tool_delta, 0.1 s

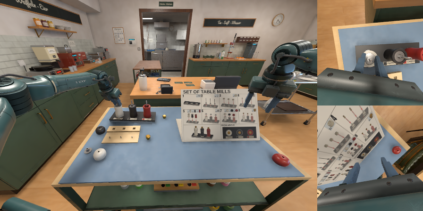R 413 231 381, 10 98 14, 83 0 -56, 62. L -267 336 596, 11 92 36, 95 1 -31, 27. Base. Camera 1310, 0 51 86, 100 0 0

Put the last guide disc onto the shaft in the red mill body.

R500500500 L499499499
